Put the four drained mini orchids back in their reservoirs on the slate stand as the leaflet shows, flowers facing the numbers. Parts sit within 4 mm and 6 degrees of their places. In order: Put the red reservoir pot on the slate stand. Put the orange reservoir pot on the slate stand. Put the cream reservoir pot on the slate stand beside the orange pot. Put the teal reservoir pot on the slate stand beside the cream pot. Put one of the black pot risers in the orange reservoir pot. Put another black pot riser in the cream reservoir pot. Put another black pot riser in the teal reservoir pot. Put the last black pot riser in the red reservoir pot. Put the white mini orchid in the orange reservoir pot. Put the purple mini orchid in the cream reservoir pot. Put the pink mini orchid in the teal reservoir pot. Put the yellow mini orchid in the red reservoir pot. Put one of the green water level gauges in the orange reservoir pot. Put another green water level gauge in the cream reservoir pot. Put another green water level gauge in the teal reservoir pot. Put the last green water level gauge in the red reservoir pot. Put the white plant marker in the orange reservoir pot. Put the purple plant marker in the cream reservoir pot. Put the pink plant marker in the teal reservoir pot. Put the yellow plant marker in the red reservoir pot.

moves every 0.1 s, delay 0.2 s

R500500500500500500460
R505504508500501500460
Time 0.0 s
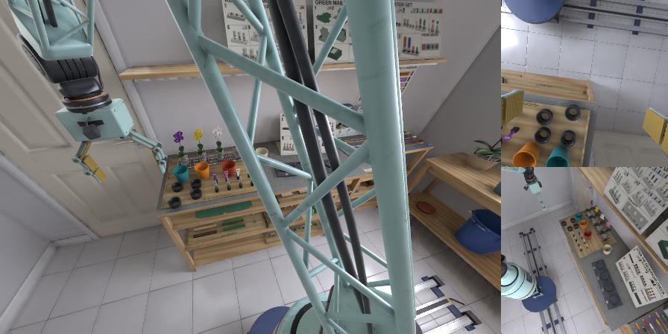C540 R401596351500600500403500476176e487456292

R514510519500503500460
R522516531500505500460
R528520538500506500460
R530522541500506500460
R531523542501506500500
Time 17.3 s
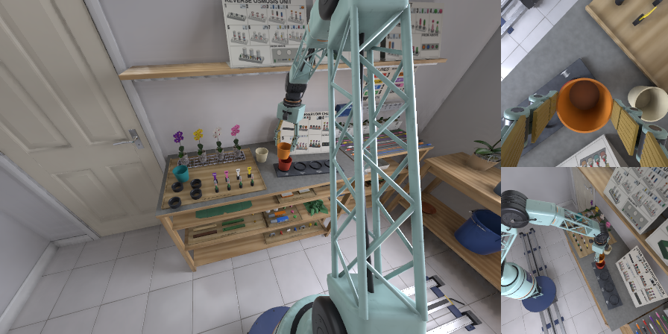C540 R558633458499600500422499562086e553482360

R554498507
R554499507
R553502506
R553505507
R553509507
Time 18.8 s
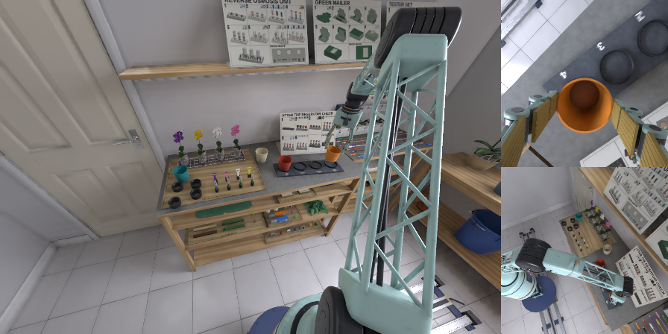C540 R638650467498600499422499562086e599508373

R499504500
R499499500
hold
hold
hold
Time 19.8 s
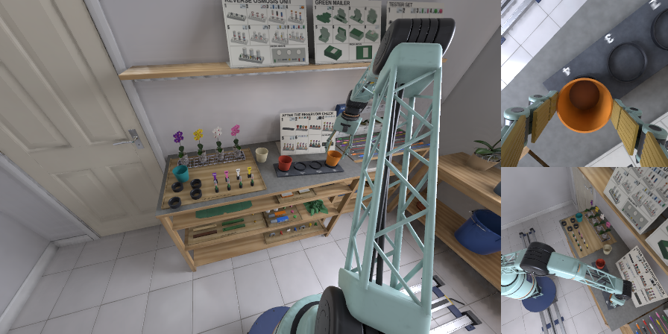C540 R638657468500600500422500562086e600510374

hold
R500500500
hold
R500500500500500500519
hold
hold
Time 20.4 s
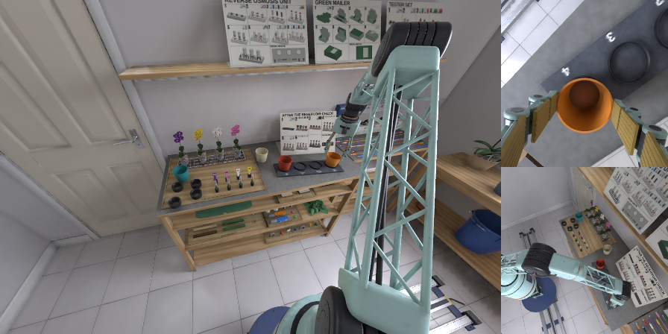C540 R639659468500600500422500562086e600512375

hold
R500498500
R499485500
R497472501
R487469502
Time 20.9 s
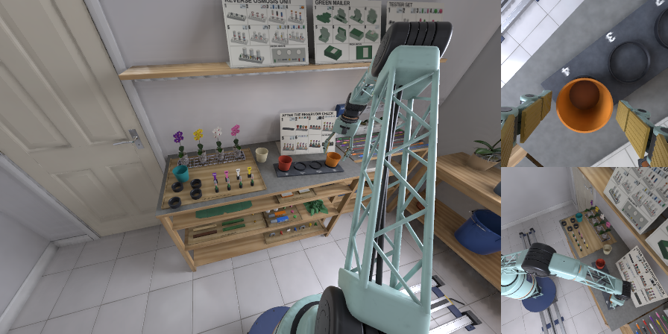C540 R639659468500600500422500562106e600511375

R475477504501500500500
R460489505501500499500
R450496506
R444501508501500499500
R444502508501500499500
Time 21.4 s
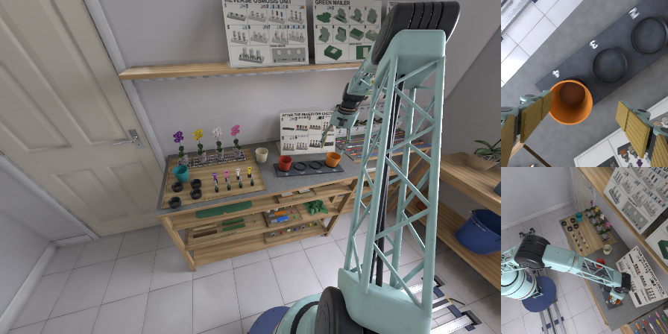C540 R626647470501600502422499562106e589502372

R445499508502500499500
R445501508502500499500
R445501507502500499500
R445500507502499499500
R446501508
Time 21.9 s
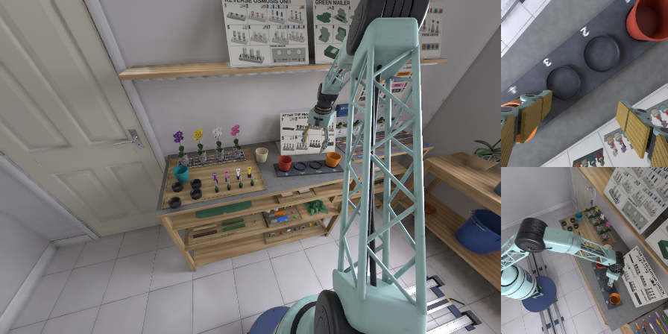C540 R599648474504600505422500563106e574498373

R445501508501500500500
R444501508502500500500
R445500507502500499500
R446500508502500499500
R444501508502500500500
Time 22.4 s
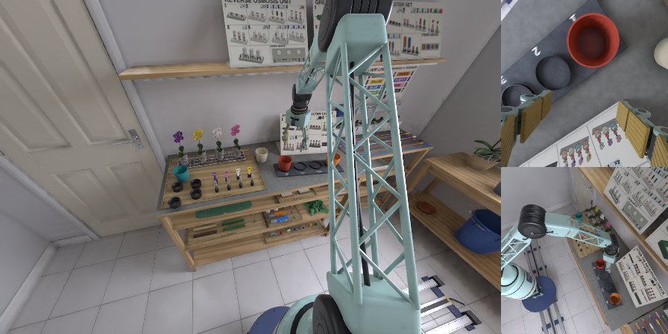C540 R569648478507599508422500562106e556497374

R444501507502499500500
R445501507502499500500
R446501508502500499500
R449501507502500499500
R458501506502500500500
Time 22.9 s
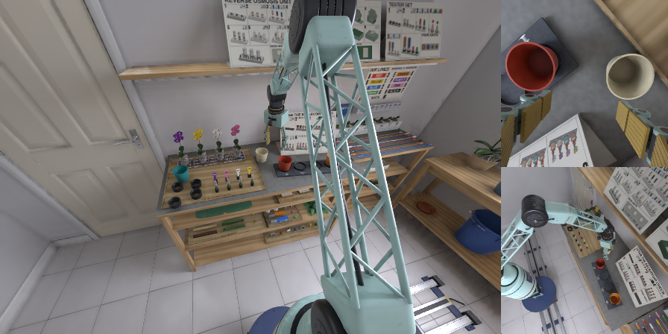C540 R539648482510599511422501562106e538498376

R471501504
R485501502
hold
R500500501501500501500
R500500500
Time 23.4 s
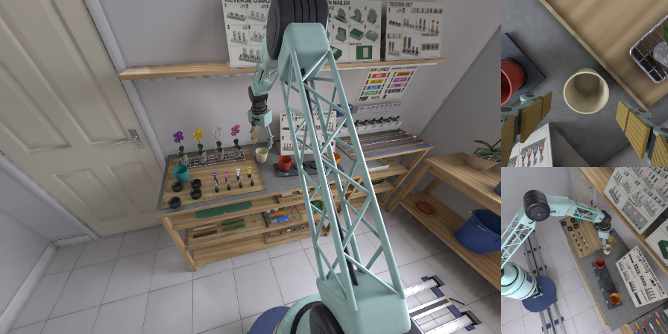C540 R520649485511598513422501563106e527501376

hold
hold
hold
R501509500
R501518500
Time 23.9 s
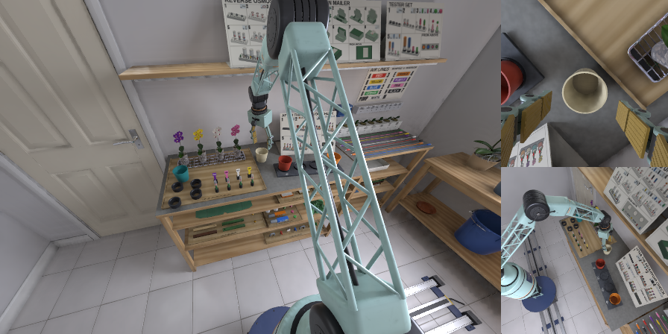C540 R520649485511598514422500563106e527500376

R500525501500499500500
R500524500
R500521500
R500518500
R500509500
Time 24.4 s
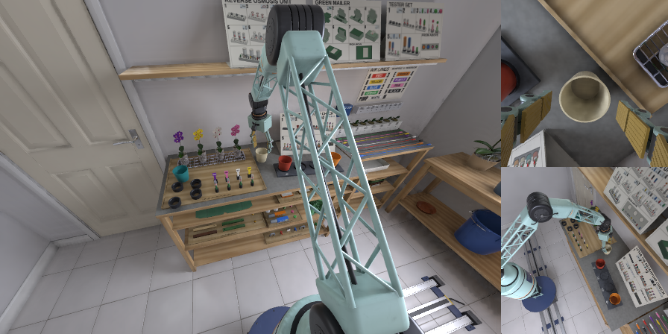C540 R520659485511599513421500562106e526506380

hold
hold
R500500501500500500475
hold
R500500500
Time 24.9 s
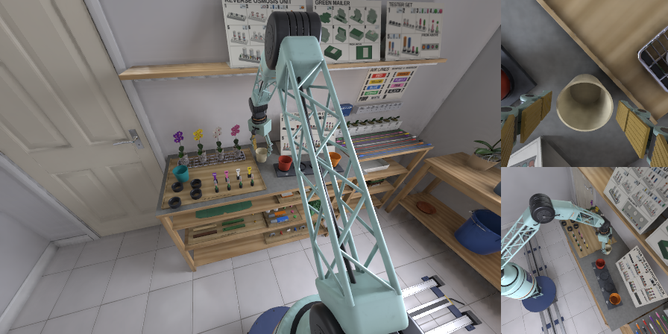C540 R520663485511598514421500562106e526507381

hold
hold
hold
R500499500
R500493500500500500494
R500485500
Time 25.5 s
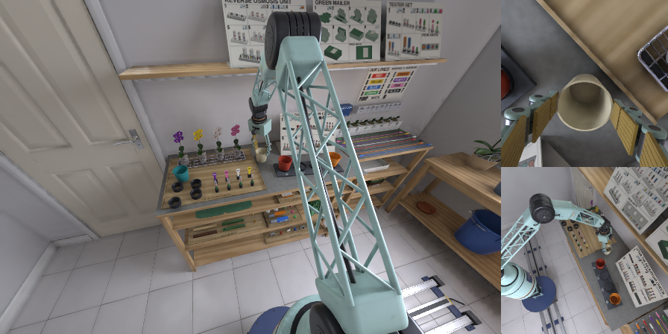C540 R520663485511598514422500562086e526507381

R500482500
R500485500
R500493500
R500498500
hold
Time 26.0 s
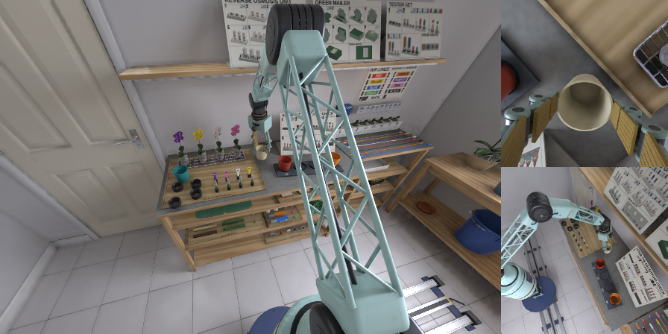C540 R520656485511598514421500562085e527504379

hold
hold
hold
R513493499
R527485497
R539478495
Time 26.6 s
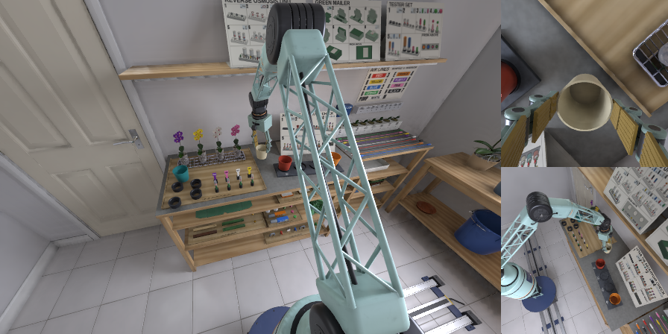C540 R520656485511598514421500562085e527503378

R544476495
R547475494
R547475494
R547477493
R549482492
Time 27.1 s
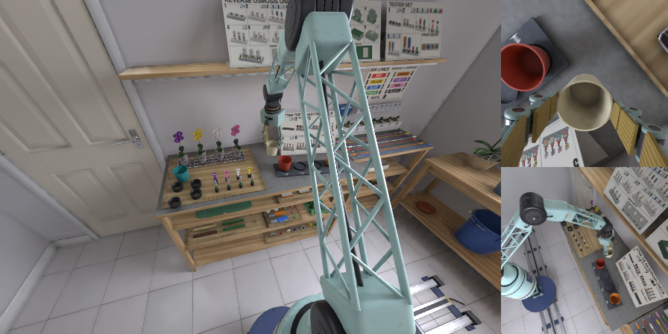C540 R540645483510598515421499562085e539495373

R550489489
R550497487
R549505485
R548512482
R548515483
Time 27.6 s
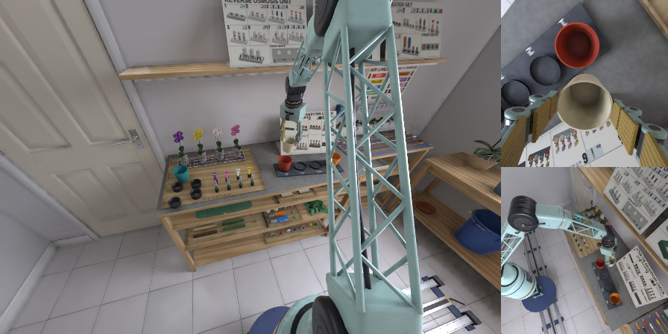C540 R566637477510599514421499562085e553488367

R548515484
R549514485
R549513487
R546512488
R542513490
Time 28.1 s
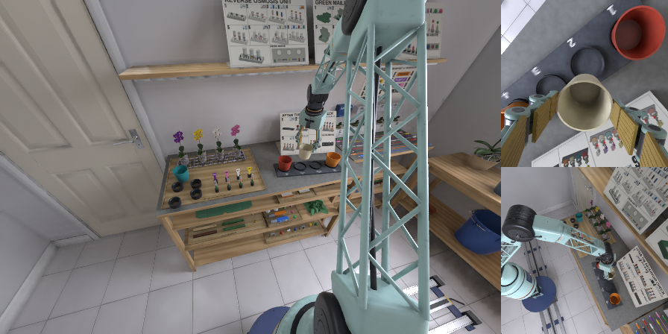C540 R595645468510599514421499562085e571488365

R529516494
R514517497
R504512499
R500504500
hold
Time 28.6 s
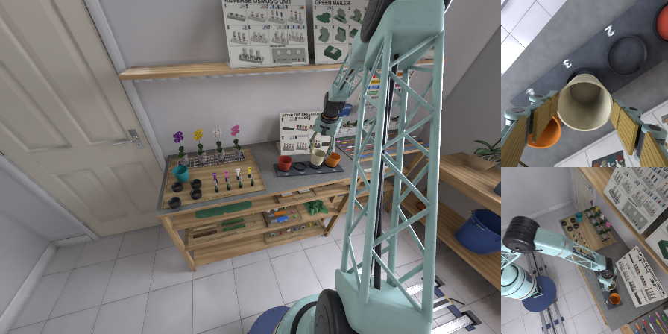C540 R611654464510599513421499562085e579492367

R500500500
R500501500
R500506500
R500511500
R501514500
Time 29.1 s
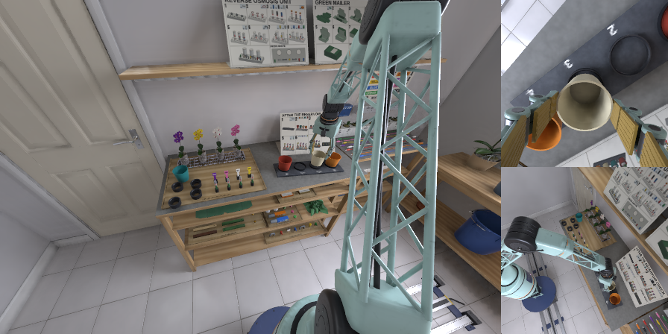C540 R611654464511598514421500562085e579492367

R500512500
R500508500
hold
R500501500
hold
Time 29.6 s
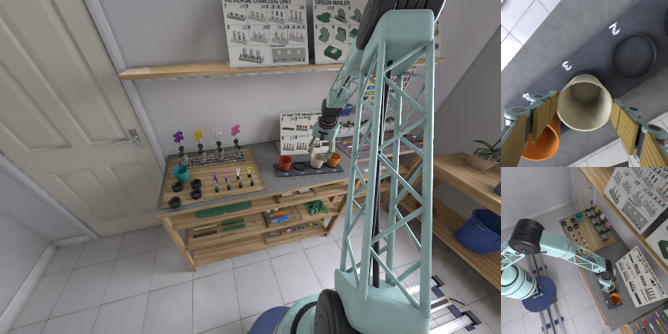C540 R611660464511598514422500562085e580495369

R500501500500500500520
hold
hold
hold
hold
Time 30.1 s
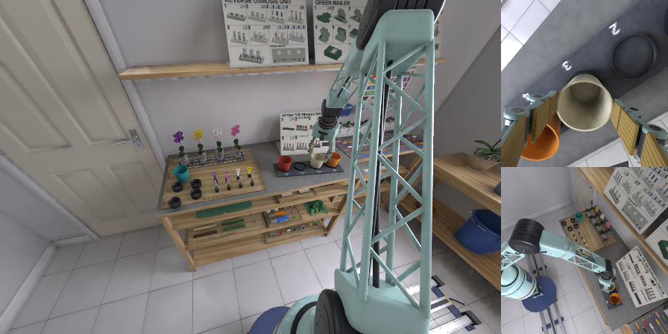C540 R611660464511598514422500562092e580495369

hold
R500498500
R499485500
R497472500
R487469498
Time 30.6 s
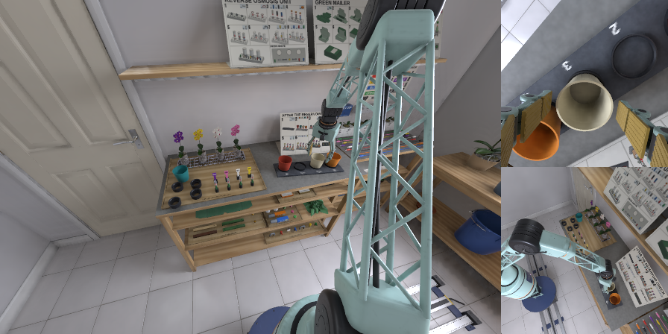C540 R611659464511598514422500562106e580495369

R474476496499500501500
R459488494
R449496492498500501500
R444501492
R444500492498500501500
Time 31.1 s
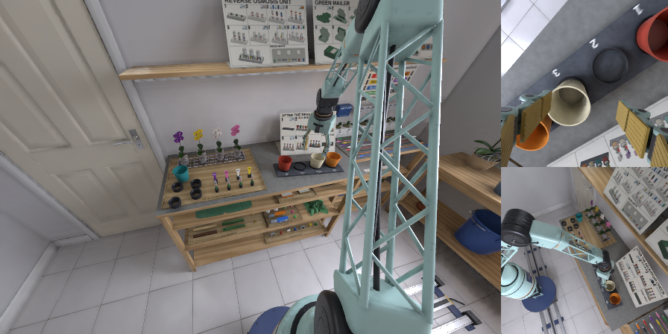C540 R597647462510599514421499562106e572487364

R444499492
R445500492498500502500
R444500492
R444500492498500502500
R444500492498500502500
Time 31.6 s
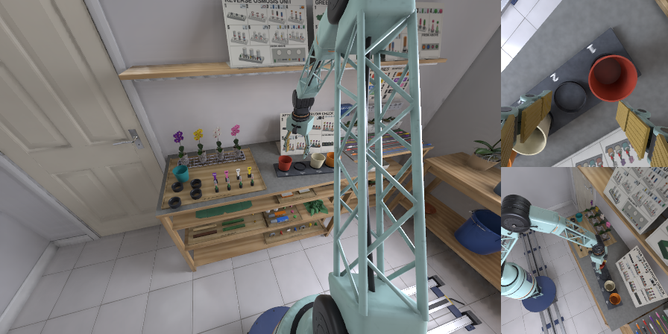C540 R564647457510599512422500562106e552483362

R445500492498500503500
R445500492
R445500492
R444500492498499502500
R444500492498499503500
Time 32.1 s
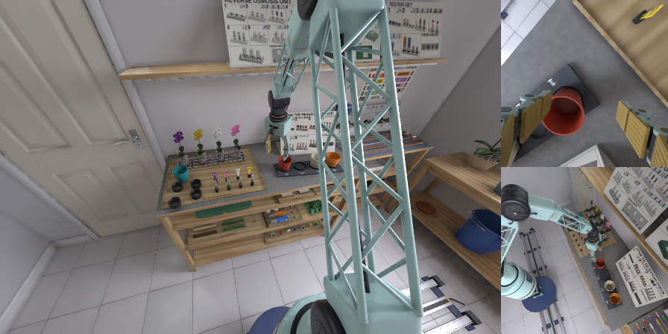C540 R535647453508599510422501562106e536481360

R445501492498500503500
R445500491
R444500492499500502500
R444500492499500502500
R444500492498500503500
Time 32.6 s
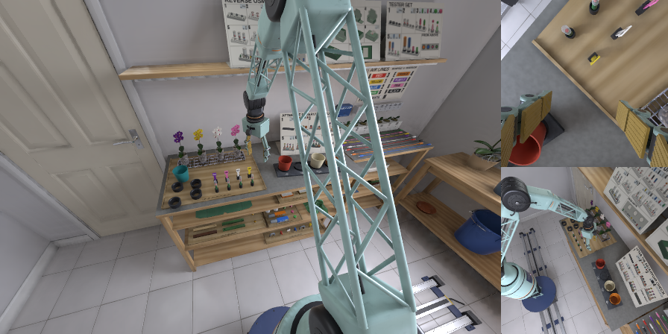C540 R508647449507599508422501562106e523482359

R445500492
R445500492
R444500492499499502500
R445500492498499503500
R445501493
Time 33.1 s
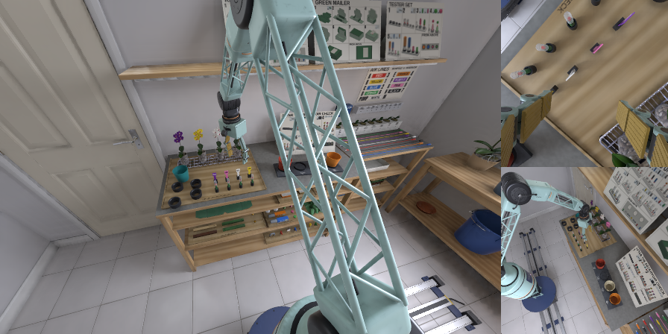C540 R478647445506600506422501562106e507485357

R445500492
R444500492499500502500
R444501492
R445500492499500503500
R445500492499500503500
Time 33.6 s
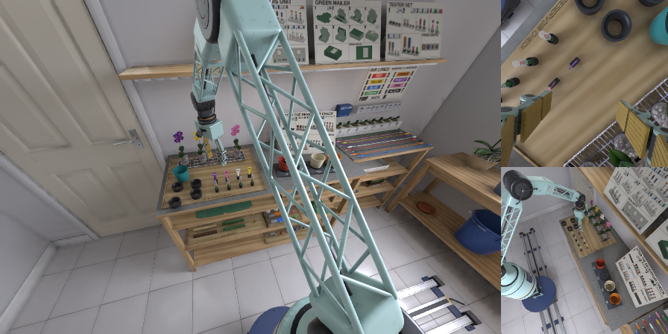C540 R448647441504600503422501562106e491490355

R446500493
R445500492499500502500
R444500492499500503500
R446501493
R449501492
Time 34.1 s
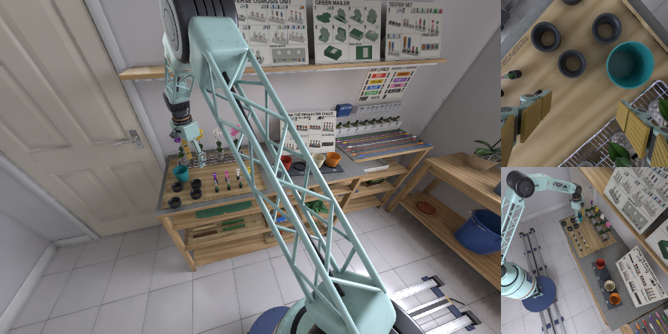C540 R418646436503600501422501563106e475498354

R458500494499500502500
R470500496
R485500499
hold
hold
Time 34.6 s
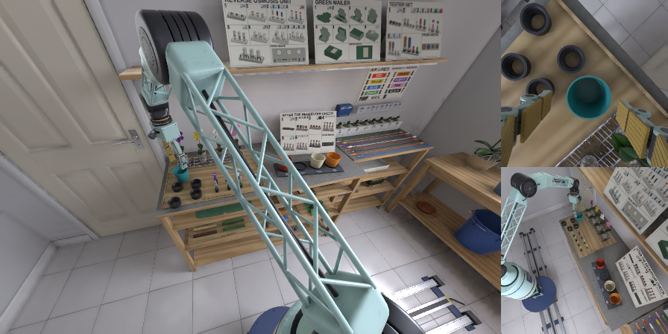C540 R396646433502600500422502563106e462508353

hold
R500509501500500502500
R500519502
R500525503
R500524503
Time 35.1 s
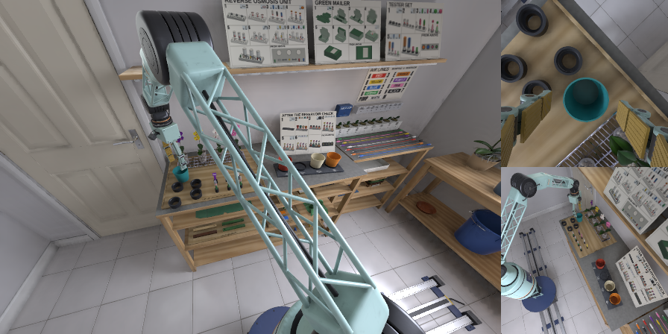C540 R395649434500600500422500563106e462508353

R501520503
R500518502501499501500
R500510501
hold
hold
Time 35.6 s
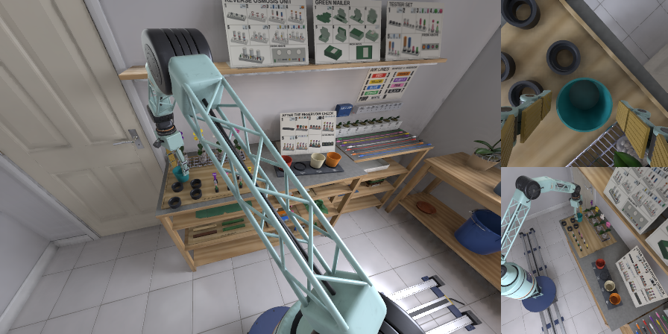C540 R395660435499600500421499562106e460514357

hold
R500500500500500500475
hold
hold
hold
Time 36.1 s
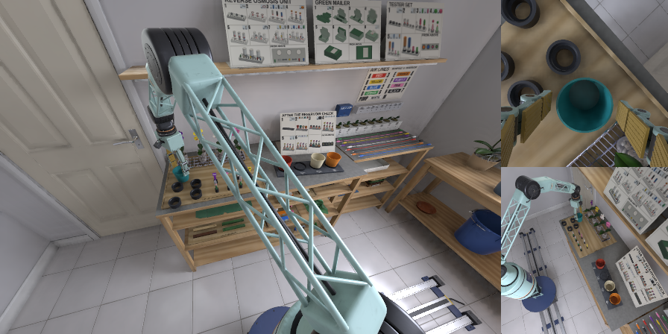C540 R396660435499600500421499562100e460514357

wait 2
R500499500500500500493
R500492500500500500504
R500485500
R500482500
R500486500
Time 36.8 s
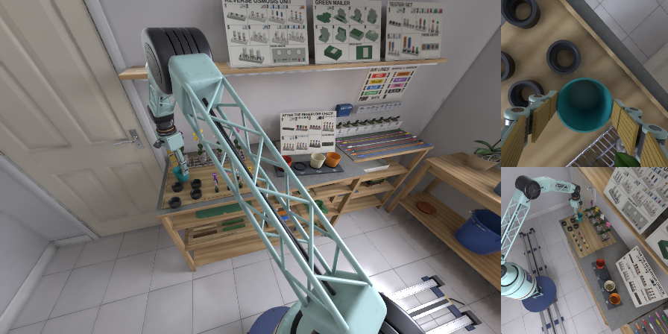C540 R396659435499600500421499562086e461513356

R500493500
hold
hold
hold
hold
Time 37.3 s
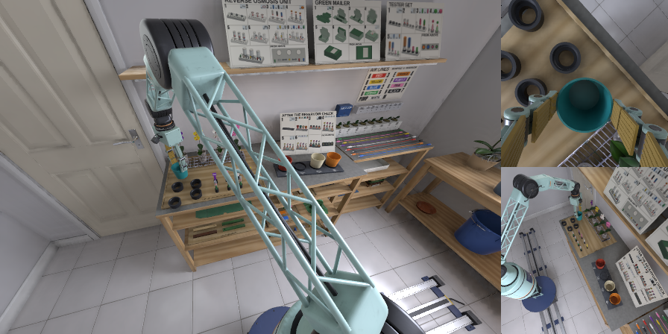C540 R395653435499600500421499562086e462511355

hold
R516497503
R533495507
R546492510
R552492510
